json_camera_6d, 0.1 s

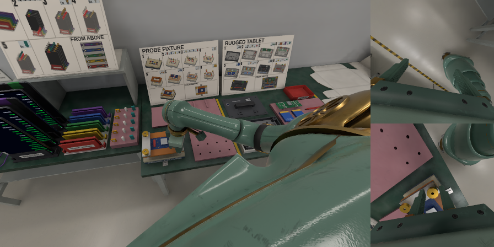R -23 92 613, 0 59 81, -20 79 -58, 34. L -535 376 250, 0 60 80, 79 -50 37, 110. Base. Head -38 53. Camera 624, 0 -60 -80
{"right": {"position": [-0.023, 0.092, 0.613], "rotation": [0.980, 0.159, -0.121, -0.199, 0.790, -0.579], "gripper": 0.034}, "left": {"position": [-0.535, 0.376, 0.250], "rotation": [-0.617, -0.632, 0.468, 0.787, -0.495, 0.368], "gripper": 0.110}, "base": [0.000, 0.000, 0.000], "head": [-0.664, 0.933]}

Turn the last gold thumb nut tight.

{"right": {"position": [-0.023, 0.092, 0.613], "rotation": [0.998, 0.048, -0.039, -0.062, 0.805, -0.590], "gripper": 0.000}, "left": {"position": [-0.535, 0.376, 0.250], "rotation": [-0.617, -0.632, 0.468, 0.787, -0.495, 0.368], "gripper": 0.110}, "base": [0.000, 0.000, 0.000], "head": [-0.662, 0.933]}
